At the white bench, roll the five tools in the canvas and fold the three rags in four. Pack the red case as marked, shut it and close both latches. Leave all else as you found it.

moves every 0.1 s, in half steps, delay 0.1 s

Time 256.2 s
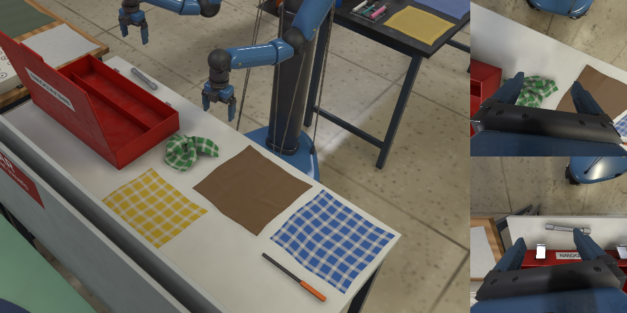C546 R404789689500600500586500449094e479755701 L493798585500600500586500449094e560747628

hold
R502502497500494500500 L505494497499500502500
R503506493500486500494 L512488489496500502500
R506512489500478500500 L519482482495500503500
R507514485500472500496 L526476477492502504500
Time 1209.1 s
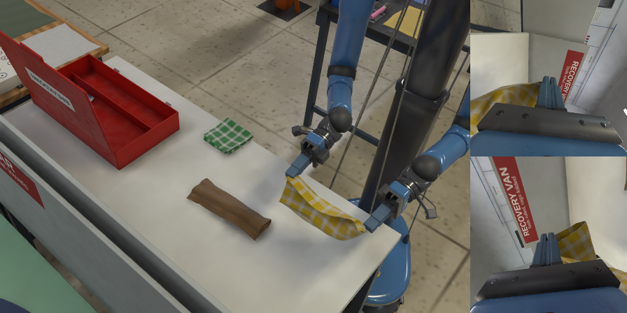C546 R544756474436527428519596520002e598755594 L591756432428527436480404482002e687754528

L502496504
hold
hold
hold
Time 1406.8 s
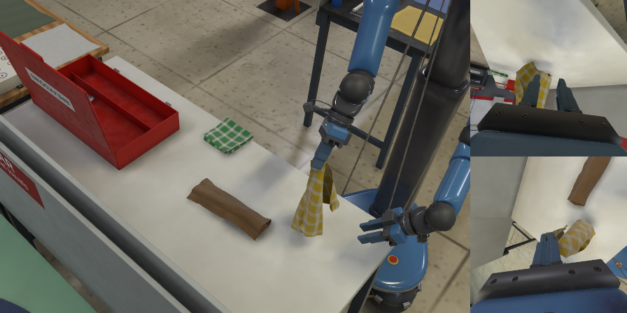C546 R561747476465585460500543590002e605742562 L600797458428566521472500404034e686752513

L511470532500478497500
L509470533500480497500
L509472530500480497500
L509474530501480498500
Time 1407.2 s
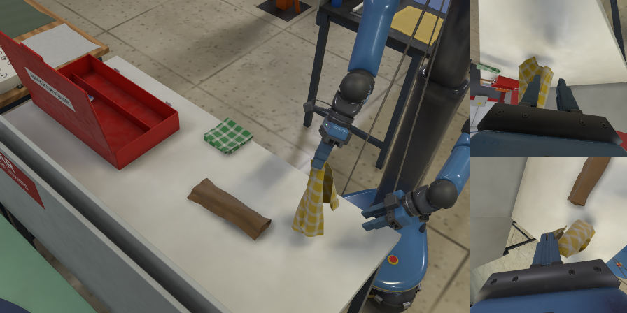C546 R561747476465584460500543590002e605742562 L602791465427568508488500401034e693754524

L508474529500480500500
L507474526500482500500
L508478522501486498500
L506484518501490498500
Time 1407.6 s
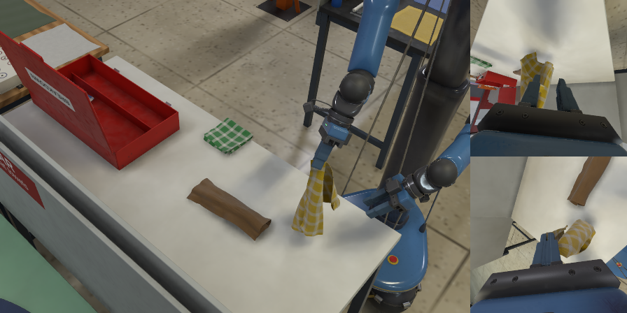C546 R561747476465584460500543590002e605742562 L604785472427569497503500400034e699755533

hold
hold
L500500500500500500500
hold
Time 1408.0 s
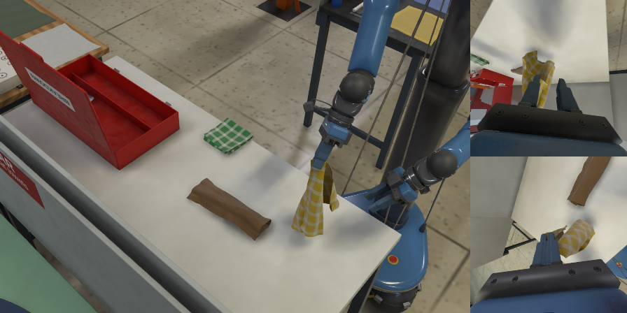C546 R561747476465584460500543590002e605742562 L605783474428569494508500400034e701755535

hold
hold
hold
hold
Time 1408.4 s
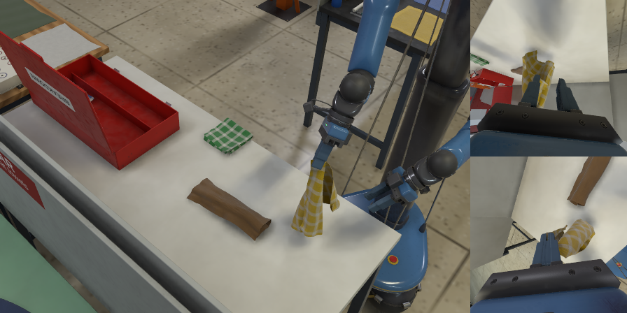C546 R561747476465584460500543590002e605742562 L605783474428569494508500400034e701755535

hold
L496498499495506496500
L493496499491514493500
L490492500489520491500
L488490498489526488500
